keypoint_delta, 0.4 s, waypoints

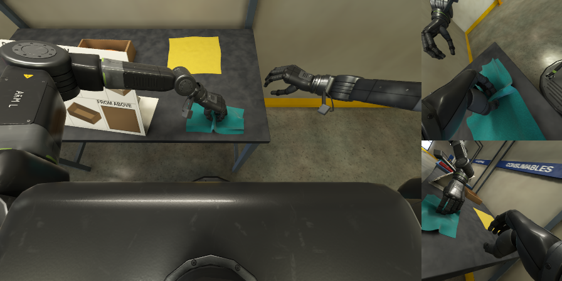R 232 465 417, -50 81 30, -70 -59 41, 29, tips 15 25 124, 21 69 125, 4 69 125, -13 70 121, -28 72 109. L 17 558 335, 0 100 0, -100 0 2, 16, tips 15 -30 125, 21 -60 125, 4 -61 125, -13 -53 121, -28 -60 109. Base. Head 0 66. Camera 573, 0 92 39, 100 0 0

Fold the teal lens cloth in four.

R500500500500500500500500501t500500500l500500500 L500504500514500498483500499t500491500i500507500m500507500r500505500l500509500 B500500500 E501498
